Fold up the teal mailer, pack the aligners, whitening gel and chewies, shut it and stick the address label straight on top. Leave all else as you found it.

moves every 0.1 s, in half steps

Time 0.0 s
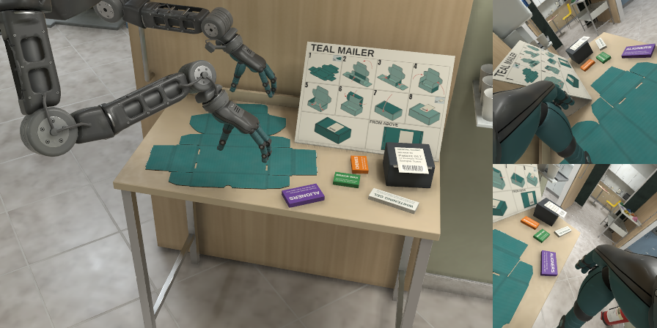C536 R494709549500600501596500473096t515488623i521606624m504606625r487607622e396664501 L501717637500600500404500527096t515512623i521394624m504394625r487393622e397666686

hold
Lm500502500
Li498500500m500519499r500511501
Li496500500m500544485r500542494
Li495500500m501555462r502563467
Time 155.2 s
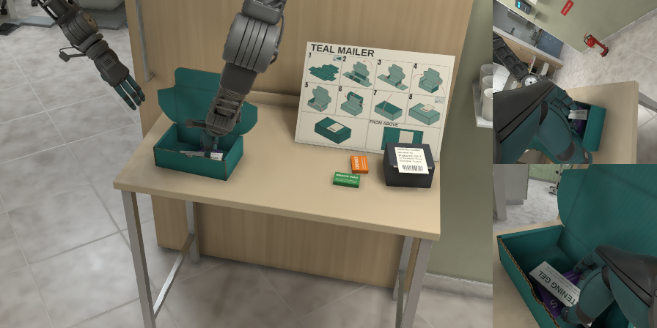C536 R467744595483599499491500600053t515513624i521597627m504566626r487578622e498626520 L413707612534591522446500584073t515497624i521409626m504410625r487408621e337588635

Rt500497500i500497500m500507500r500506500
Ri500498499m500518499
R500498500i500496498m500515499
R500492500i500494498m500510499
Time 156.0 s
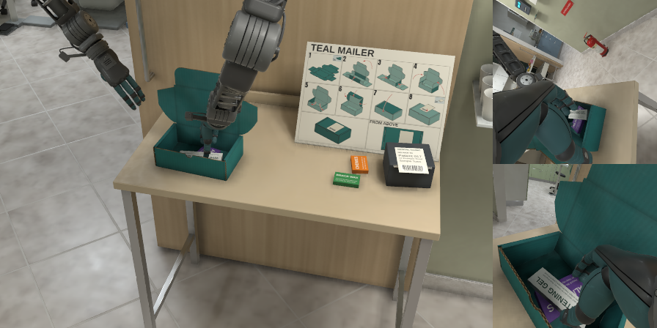C536 R467737595483599499491500600059t515510624i521584625m504584625r487584622e499622516 L413707612534591522446500584073t515497624i521409626m504409625r487408621e337588635

R517450470502488499500i501500500e536472453
R534460445505478496500i500501500e573474443
R549468423506470495500
R564478414507464492500
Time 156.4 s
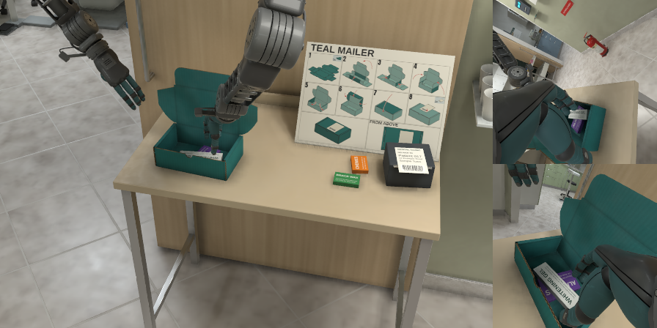C536 R473728585486599499477498597059t515510624i521584625m504584625r487584622e513617504 L413707612534592522446500584073t515497624i521409626m504410625r487408621e337588635

R577484422509460491500t500499500
R591496448509460491500
R604506477507460492500
R615512503507458492500
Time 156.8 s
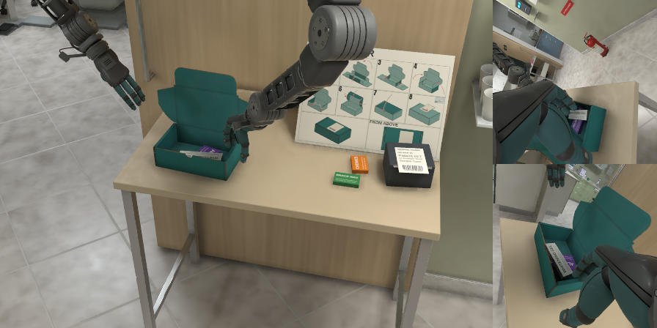C536 R492727573492600502450494587059t515510624i521584625m504584625r487584622e544613503 L413707612534591522446500584073t515497624i521409626m504409625r487408621e337588635

R622516513509458491500m500501500r500501500
R626518516509460491500
R624518517507460492500
R626518518507460492500
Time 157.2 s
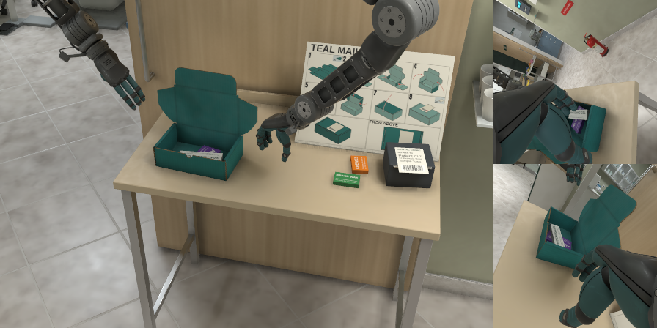C536 R517730577497600508426493567060t515510624i521584625m504585625r487585622e576611522 L413707612534591522446500584073t515497624i521409626m504410625r487408621e337588635

R628518517507460492500e587470597
R627516515507460492500e565472580
R623516515507458492500e546476569
R624518517507458492500
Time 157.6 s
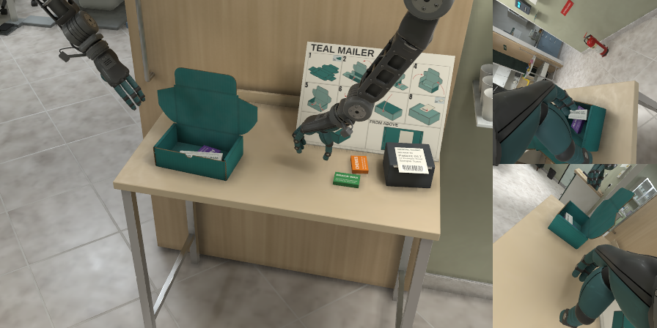C536 R544734580500599513410494542060t515510624i521584625m504585625r487585622e591605539 L413707612534591522446500584073t515497624i521409626m504410625r487408621e337588635

R622518517507460492500t500499500i500501500
R615516516507462492500
R603514515507466492500
R577512511504474494500
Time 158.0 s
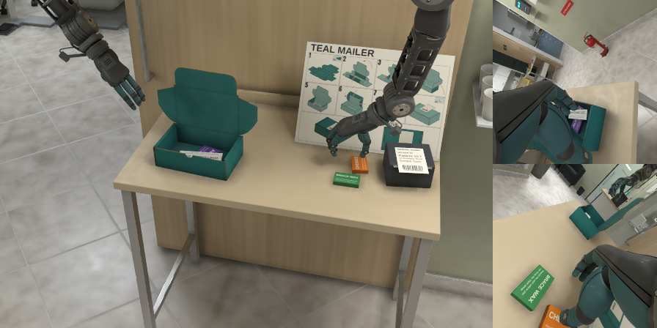C536 R569737584501598520401498516061t515509624i521585625m504585625r487585622e594604548 L413707612534591522446500584073t515497624i521409626m504410625r487408621e337588635

R547508507502484495500
R521504504
hold
R500500500500500500500
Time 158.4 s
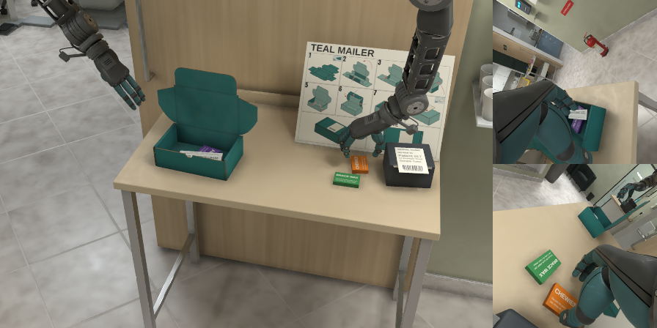C536 R575738585502598521400500508061t515509624i521585625m504585625r487585622e593605550 L413707612534591522446500584073t515497624i521409626m504410625r487408621e337588635

hold
hold
R499506503
R499514503
R498524505
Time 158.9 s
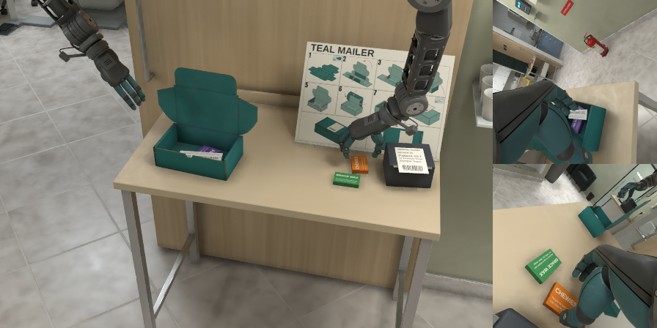C536 R575739585502598521400500508061t515509624i521585625m504585625r487585622e593607551 L413707612534591522446500584073t515497624i521409626m504410625r487408621e337588635

R501530506
R501530508
R501528506
R500526504
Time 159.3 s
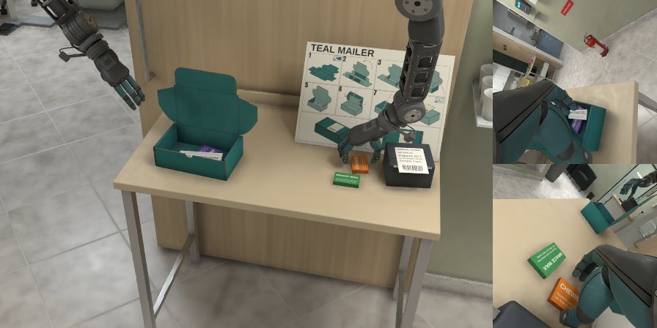C536 R575745586502598521400500508061t515509624i521585625m504585625r487585622e589613554 L413707612534592522446500584073t515497624i521409626m504410625r487408621e337588635

R500522504
R499516503
R501510502t500505500i500495500m500495500r500495500
hold
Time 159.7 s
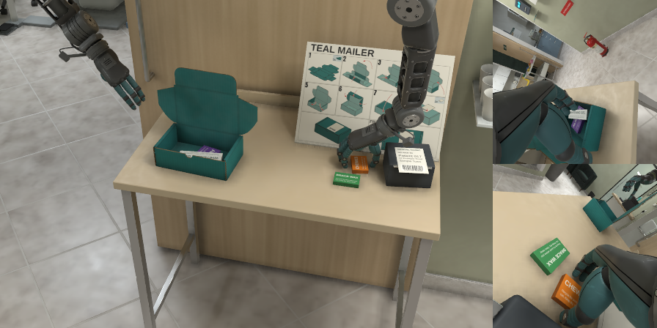C536 R575749587502598521400500508059t515510624i521584625m504584625r487584622e586616556 L413707612534591522446500584073t515497624i521409626m504410625r487408621e337588635

Rt500505500i500495500m500495500r500495500
Rt500504500i500495500m500495500r500495500
R500502500t500504500i500495500m500495500r500495500
R500502500t500504500i500495500m500495500r500494500
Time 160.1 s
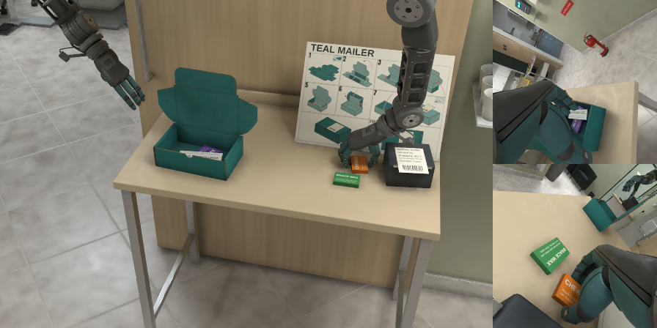C536 R575749587501598521400500508047t515516624i521579625m504576625r487577622e586616556 L413707612534591522446500584073t515497624i521409626m504410625r487408621e337588635

Rt500504500i500495500m500495500r500494500
Rt500504500i500495500m500495500r500494500
Rt500499500i500495500m500501500r500494500
Ri500495500r500494500
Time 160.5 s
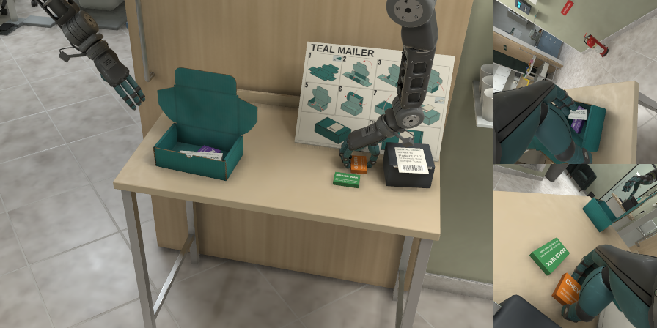C536 R575749587501598521400499508043t515517625i521575625m504574626r487570622e586616556 L413707612534591522446500584073t515497624i521409626m504410625r487408621e337588635

Ri500495500r500494500
Ri501494500r500494499
Ri501494500r500493499
Rt500505500i500498500m500499500r501503500
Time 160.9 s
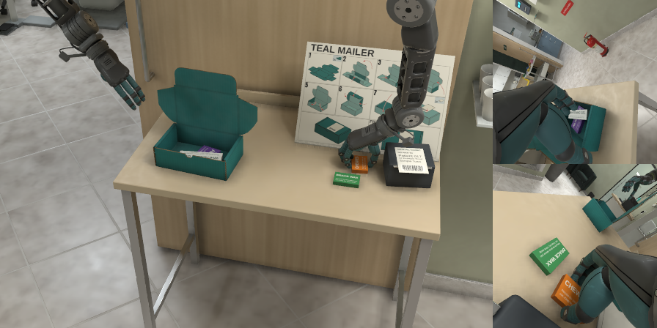C536 R575749587501598521400499508045t515514624i521572626m504575625r487564622e586616556 L413707612534591522446500584073t515497624i521409626m504410625r487408621e337588635

Rt500511499i500496499m500498500r501505500
Rt500515498i500494498m500497499
Rt501512498i500492498m500497499r500501500
R499496498t501512498i500489498m500496499r500497499
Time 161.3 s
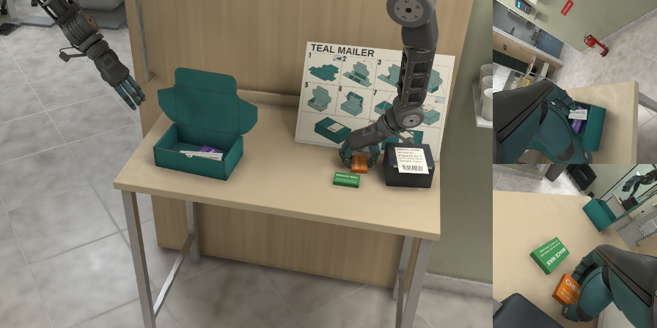C536 R575749587501598521400500509041t515518624i521573625m504574625r488569622e586616556 L413707612534591522446500584073t515497624i521409626m504410625r487408621e337588635

R498490496
R489478496500502500500t501510499i500490499r500499500
R476468495500504500500t501509499i499492499m500498500
R448464497500506500500
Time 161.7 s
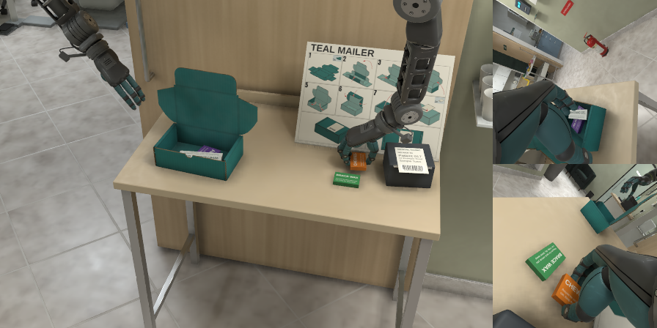C536 R573745586502598521400500510040t515517624i521572626m504573625r488567622e589612553 L413707612534591522446500584073t515497624i521409626m504410625r487408621e337588635

R419464501500508500500m500499500r500499500
R392464505500510500500
R379464504500512500500
R375464506501512502500
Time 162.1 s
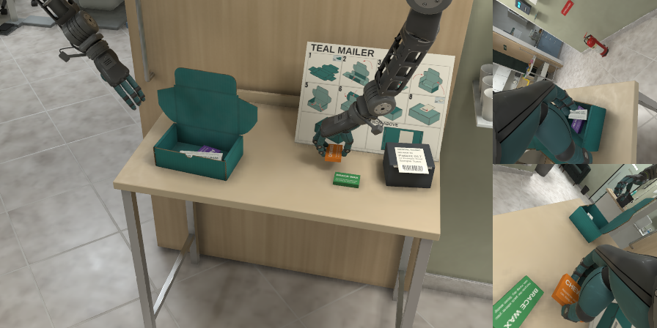C536 R553737587504598520401501517041t515517624i521572626m504573625r488567622e592606548 L413707612534591522446500584073t515497624i521409626m504410625r487408621e337588635

R375464506501512502500
R377464505501514502500
R375464506501514502500
R375464504500512500500
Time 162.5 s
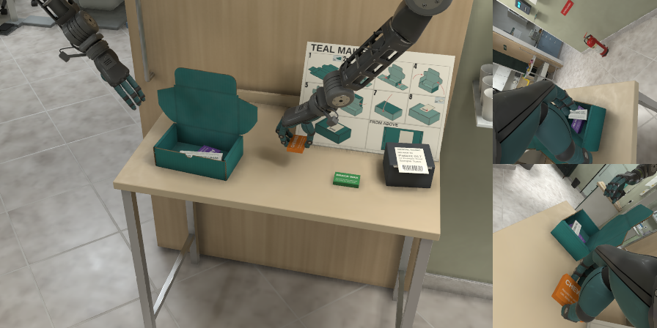C536 R527730588505598520404500527041t515517624i521572626m504573625r488567622e591608548 L413707612534592522446500584073t515497624i521409626m504410625r487408621e337588635

R376464508502512499500
R375464506500512500500
R375464504500512500500
R375464506501512502500
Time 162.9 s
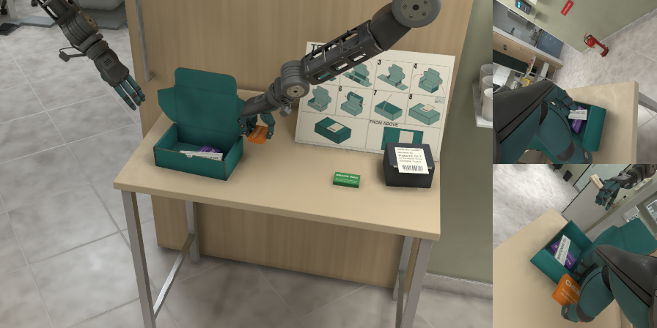C536 R500722589507598519406500535041t515517624i521572626m504573625r488567622e585616549 L413707612534592522446500584073t515497624i521409626m504410625r487408621e337588635

R378468507501514502500
R383486509500514500500
R390508514500514500500
R403536519500512500500
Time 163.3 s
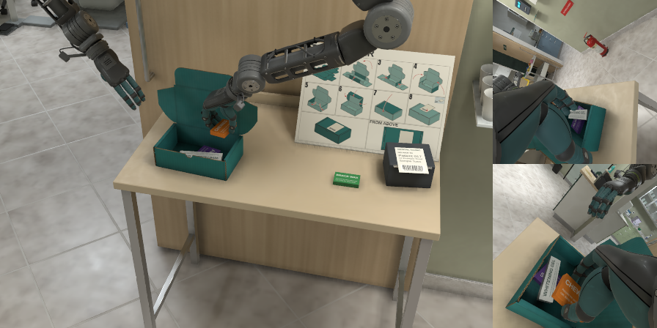C536 R476719590509598518410500544041t515517624i521572626m504573625r488567622e571629549 L413707612534592522446500584073t515497624i521409626m504410625r487408621e337588635

R418556522500510500500
R441554520500508500500t501511498i500492498r500499500
R460538514500506500500t501512498i500491498m500498499
R483520506t501513498r500498499
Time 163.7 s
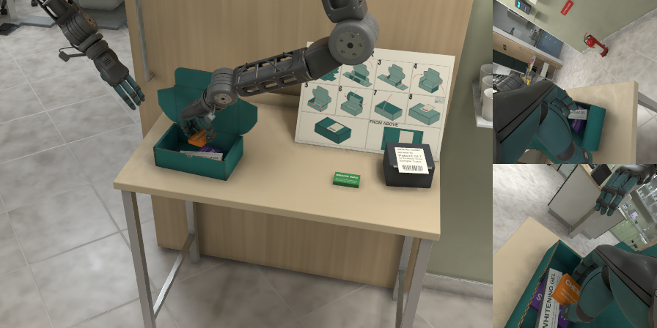C536 R462729594510598518413500550040t515517624i521572626m504573625r488567622e555637550 L413707612534592522446500584073t515497624i521409626m504410625r487408621e337588635

Rt501509499i500493499m500499500r500499500
hold
Rr500499500
hold
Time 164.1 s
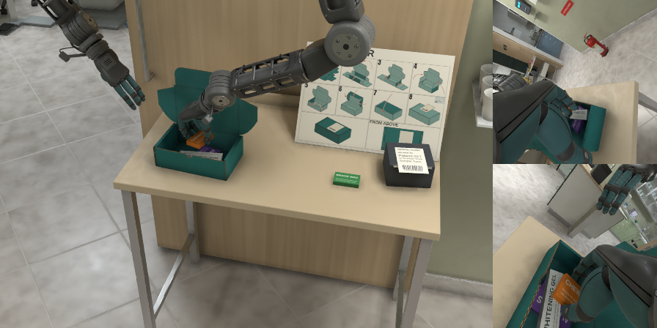C536 R462730595510598518413500550041t515517624i521573626m504573625r488567622e554638550 L413707612534591522446500584073t515497624i521409626m504410625r487408621e337588635

R500506500
R499512498e495504504
R497522497e488506503
R495530498e481508502
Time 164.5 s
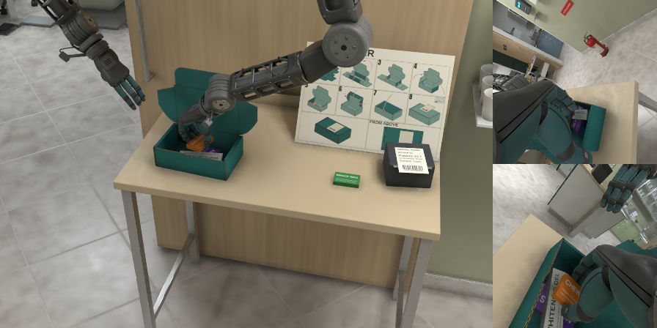C536 R461733594510598518413500550041t515517624i521572626m504573625r488567622e552639551 L413707612534591522446500584073t515497624i521409626m504410625r487408621e337588635

R495532498e478506499
R497530497e479506498
R498528496e482506499
R499524498e485506500
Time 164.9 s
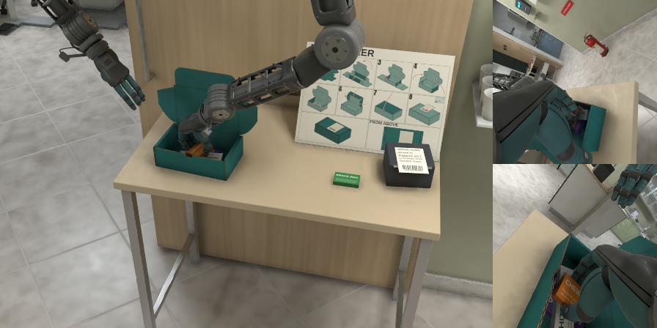C536 R460740594510598518413500550041t515517624i521572626m504573625r488567622e548640551 L413707612534591522446500584073t515497624i521409626m504410625r487408621e337588635

R500516500e489502500
R500508500t500507500i500494499e494502501
R500504500t500502500i500498500m500499500r500499500e496502500
Rt500499500i500501500m500501500r500501500e498502501
Rt500498500i500504500m500504500r500504500
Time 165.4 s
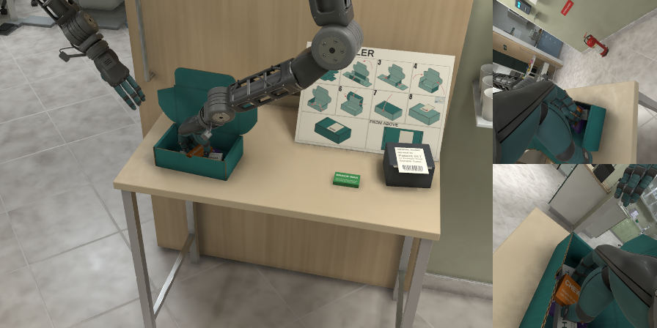C536 R460741594510598518413500550042t515515625i521572626m504573625r488566622e547640550 L413707612534591522446500584073t515497624i521409626m504410625r487408621e337588635

Rt500496500i500506500m500506500r500506500
Rt500492500i500513500m500509500r500517500
R500502500t500494500i500513500r500513500
Ri500512499r500509500
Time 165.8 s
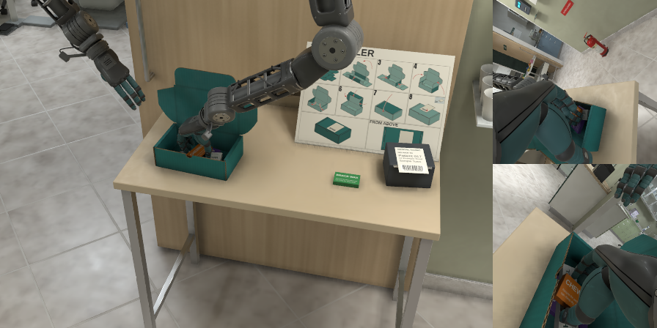C536 R460741594510598518413500550058t515509625i521582626m504582625r488581622e547640551 L413707612534591522446500584073t515497624i521409626m504410625r487408621e337588635

Ri501507499 L501500502
R500494500 L508498503
R500486500t500503500i500499500 L519496507
R500472500t500505500i500496501m500499500 L535494510
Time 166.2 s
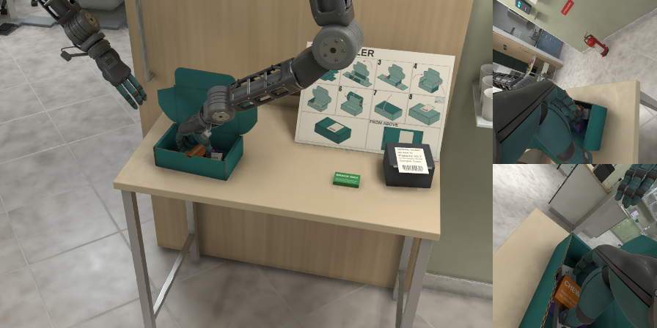C536 R460740594510598518413500550062t515508625i521589625m504583625r487583622e547640551 L415707613534592522446500584073t515497624i521409626m504410625r487408621e338589636

R503462501t500501500m500502500r500502500 L549492515
R511452500502496499500 L558490518
R520444495504488500500t500496500i500501500m500504500r500503500 L559490519500502500500
R538434492506474499500e579470519 L562490520
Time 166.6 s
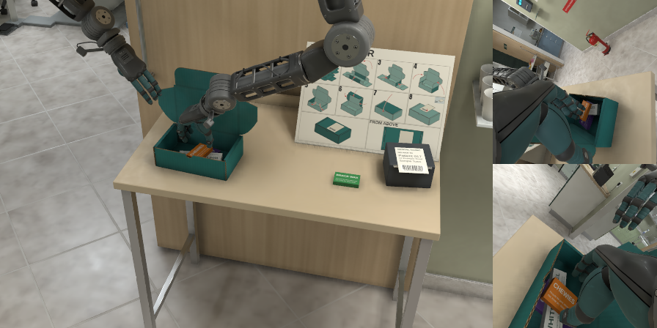C536 R462730593509598519412499547061t515509625i521585626m504585625r487585622e555638550 L426705616534591522447500585073t515497624i521409626m504410625r487408621e340594636

R557424490510464498500t500496500i500503500m500503500r500503500e601456534 L562490520
R571418488513456499500 L560490521
R576416483513450499500t500497500i500503500m500503500r500504500 L552490518
R575420492513448499500 L536492512
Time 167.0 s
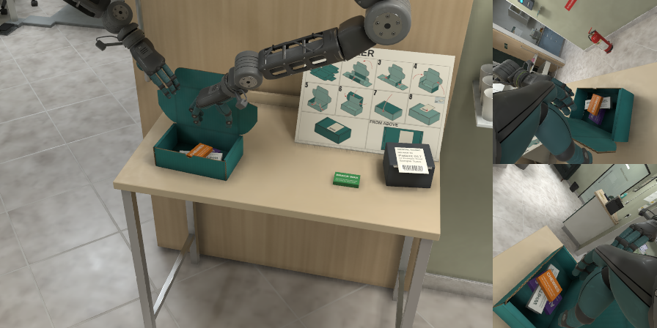C536 R476713591503595530402498517068t515506625i521588626m504588625r487589622e577626558 L438703620534591521447500585073t515497624i521409626m504409625r487408621e343601634

R571428507513448499500t500497500i500502500m500503500r500503500 L524496509
R559450535513450499500
R551472556511454500500i500501500 L503500501
R533488560509464500500
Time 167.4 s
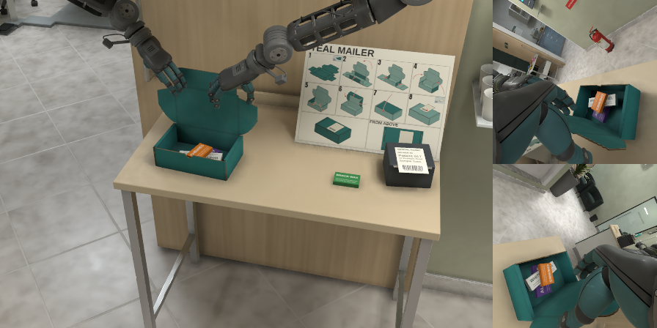C536 R488702597492592537402499482073t515503625i521590626m504591625r487591622e591609575 L441702621534591522447500585073t515497624i521409626m504409625r487408621e344603633

R523498547506476499500e506464576
R511502524502488499500e499482542
Re498494516
hold
